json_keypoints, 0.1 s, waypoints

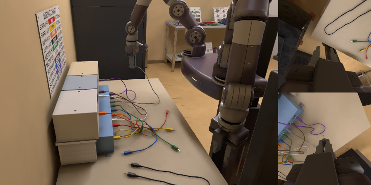R 377 -313 1000, -3 -6 -100, -52 -85 7, 11. L 200 445 956, -10 -18 -98, 41 -90 12, 32. Base. Camera 551 933 1415, -15 -89 -43, -99 16 1
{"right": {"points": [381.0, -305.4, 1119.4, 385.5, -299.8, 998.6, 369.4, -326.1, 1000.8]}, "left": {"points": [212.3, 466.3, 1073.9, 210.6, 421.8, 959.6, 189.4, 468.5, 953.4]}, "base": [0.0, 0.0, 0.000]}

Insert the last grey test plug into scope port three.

{"right": {"points": [444.8, -293.6, 1102.7, 456.3, -286.5, 983.0, 452.5, -306.1, 983.2]}, "left": {"points": [212.6, 465.9, 1074.1, 211.0, 421.1, 959.8, 190.2, 468.0, 953.4]}, "base": [0.0, 0.1, 0.000]}
